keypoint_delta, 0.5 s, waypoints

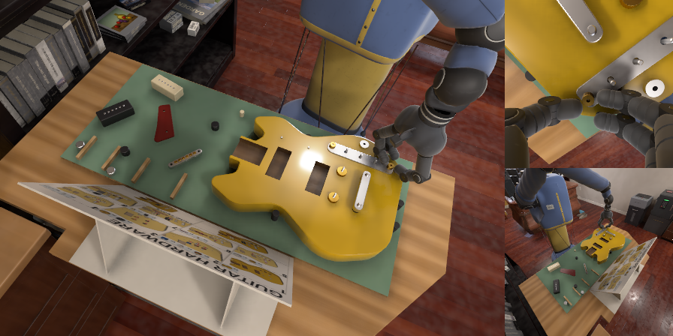R 383 654 427, -1 100 0, -43 0 90, 14, tips 0 -19 159, 15 18 160, -15 17 160. Base. Camera 716, 6 85 52, 100 -8 0

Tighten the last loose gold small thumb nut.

R499500499496500509505500492t500505500i500495500m500495500 B500500500
